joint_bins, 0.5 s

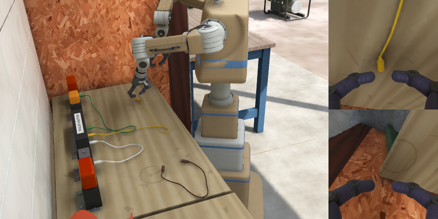R joints 110 18 -122 117 -72 -8 135, 387 -238 919, 23 -20 -95, 64 77 0, 24, tips 0 -20 130, 0 20 130. L joints 83 -4 -108 72 -55 -16 39, 451 -13 833, 29 -21 -94, 58 82 0, 24, tips 0 21 130, 0 -20 130. Torso joints 523. Base. Camera -98 1552 1631, 22 -85 -48, -97 -22 -6

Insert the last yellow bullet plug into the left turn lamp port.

129 128 128 128 128 129 128 49 128 128 128 128 128 128 118 116 112 100 146 136 119 48 128 128 128 128 128 128 127 128 128 128
